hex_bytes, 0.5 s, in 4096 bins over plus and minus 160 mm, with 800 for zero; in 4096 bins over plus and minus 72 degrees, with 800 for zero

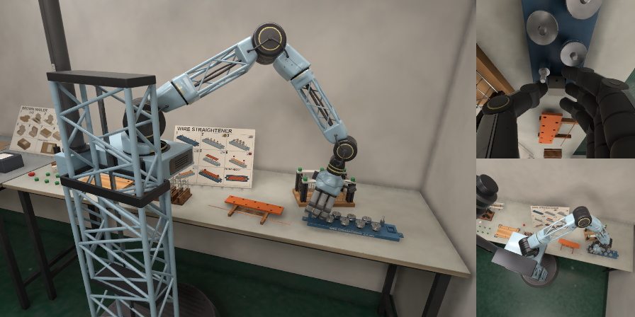R 322 599 1002, -26 96 7, -29 -1 -96, 27, tips 0 -25 176, 30 18 177, 0 25 178, -30 19 177. Base. Camera 653, 1 36 93, 100 -2 0

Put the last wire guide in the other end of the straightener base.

7C480E725800800800CCB8007F180080084280C8007E87FD80082F80D800800800
